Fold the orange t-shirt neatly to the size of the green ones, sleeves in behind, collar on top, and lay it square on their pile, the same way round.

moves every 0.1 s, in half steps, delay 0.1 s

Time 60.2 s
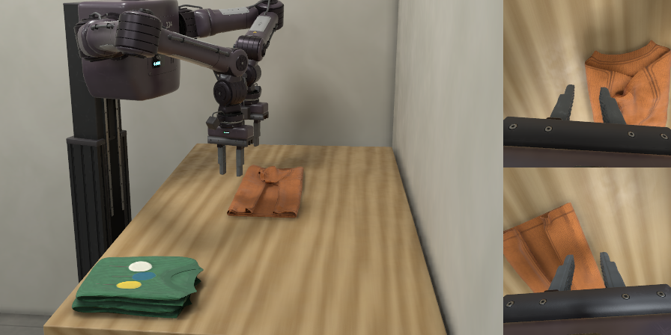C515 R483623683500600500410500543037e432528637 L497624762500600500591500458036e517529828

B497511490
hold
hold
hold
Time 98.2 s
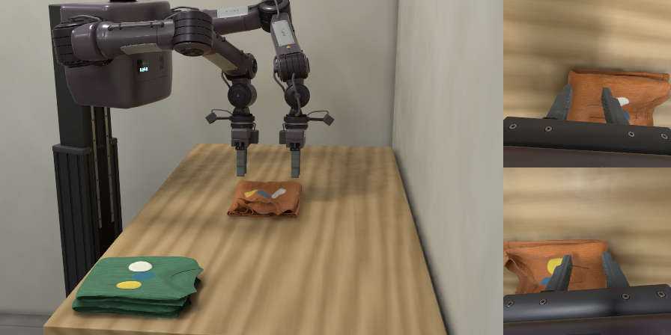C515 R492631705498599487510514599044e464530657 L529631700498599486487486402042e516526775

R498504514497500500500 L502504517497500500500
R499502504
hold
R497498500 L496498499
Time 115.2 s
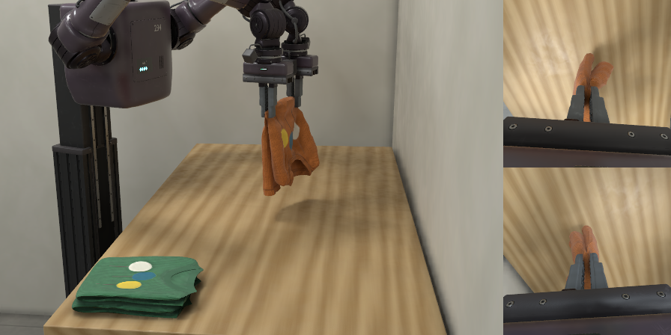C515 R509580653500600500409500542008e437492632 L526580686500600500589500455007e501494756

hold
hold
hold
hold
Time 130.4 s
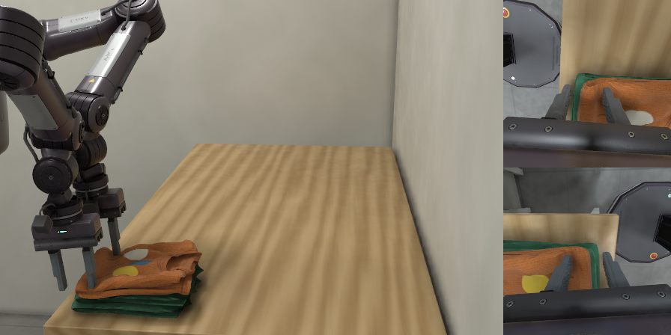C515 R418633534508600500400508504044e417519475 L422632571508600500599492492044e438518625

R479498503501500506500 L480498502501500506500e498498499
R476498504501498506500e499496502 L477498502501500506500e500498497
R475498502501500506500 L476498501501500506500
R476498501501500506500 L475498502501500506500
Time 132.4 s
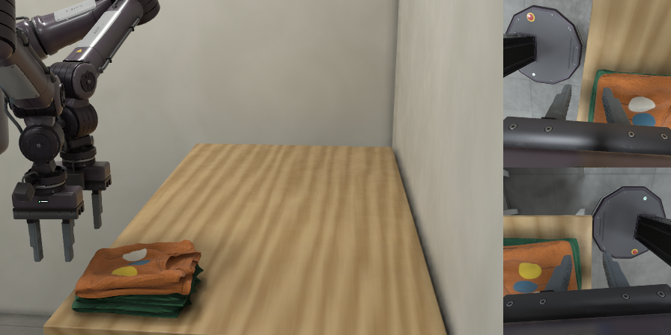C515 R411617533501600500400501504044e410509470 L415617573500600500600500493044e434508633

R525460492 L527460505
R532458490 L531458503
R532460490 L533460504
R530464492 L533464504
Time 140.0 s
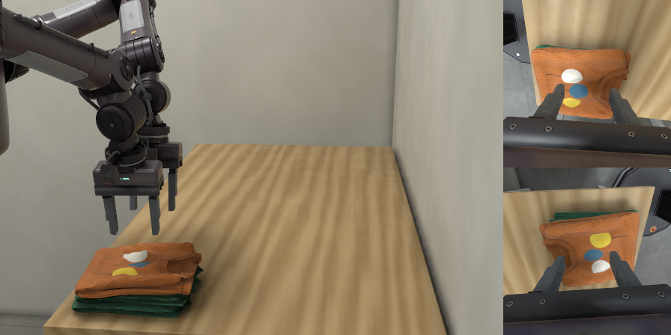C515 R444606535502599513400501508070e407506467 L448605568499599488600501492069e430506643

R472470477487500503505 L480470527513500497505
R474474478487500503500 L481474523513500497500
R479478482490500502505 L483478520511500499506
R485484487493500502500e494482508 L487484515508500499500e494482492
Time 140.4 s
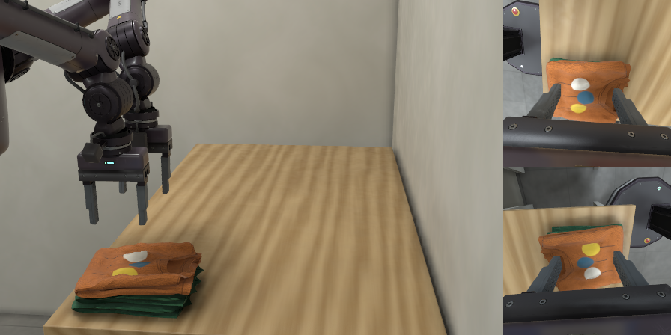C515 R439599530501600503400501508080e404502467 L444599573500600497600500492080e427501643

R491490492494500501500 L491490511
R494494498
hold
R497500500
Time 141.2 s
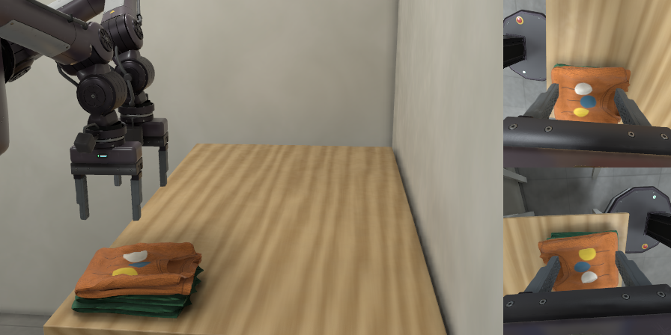C515 R437597528500600500400500508080e403500468 L443597575500600500600500492080e426499643

R485476487 L487478515
R479468482500500500510 L482468521500500500511
R472462477 L480460527
R471456473500500500505 L479456532500500500505
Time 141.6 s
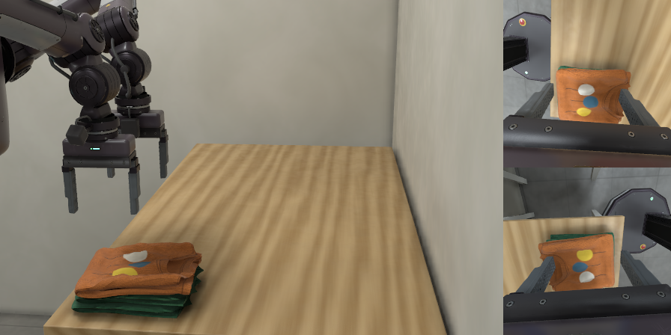C515 R434592525500600500400500508095e397497463 L440592579500600500600500492095e422497649

R469456472 L477456530
R471458473500500500505e458486475 L477458530502500501505e468482528
R474460475e456478484 L478462529e464474522
R477466478500500500505e458474491 L481466526500500500505e462474518
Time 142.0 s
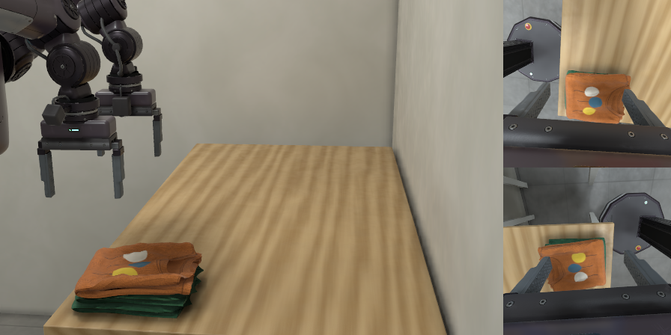C515 R428583518500600500400500508105e387494457 L436582586500600500600500493105e414493656

R482474485e470484493 L486474520e473482514
R488482490e485494496 L490484512e486492507
L496492505e497498500
R498498499 Le501500496
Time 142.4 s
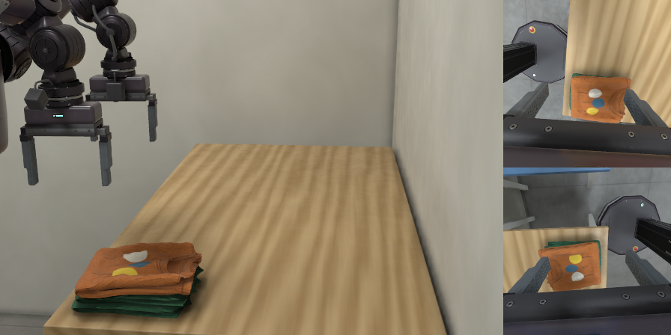C515 R424578515500600500400500508110e382492455 L433578590500600500600500493110e410491659

hold
hold
hold
hold
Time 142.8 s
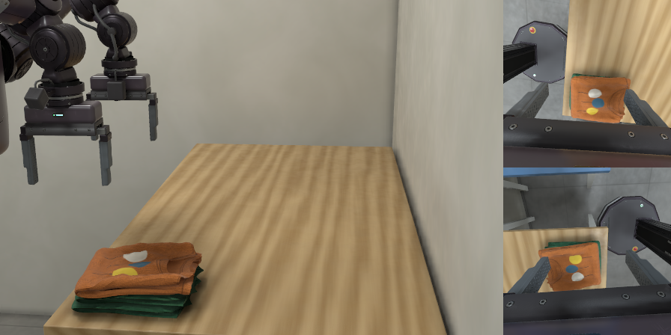C515 R424578515500600500400500508110e382492455 L433577590500600500600500493110e410491659

hold
hold
hold
hold
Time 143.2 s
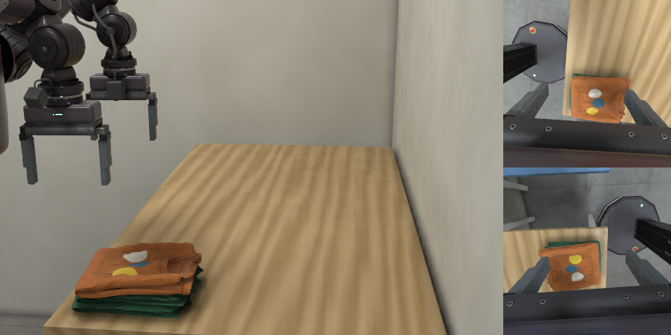C515 R424578515500600500400500508110e382492455 L433577590500600500600500493110e410491659

hold
hold
hold
hold
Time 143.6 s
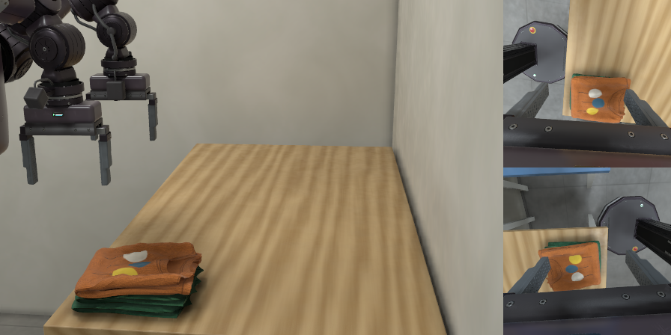C515 R424578515500600500400500508110e382492455 L433577590500600500600500493110e410491659

done
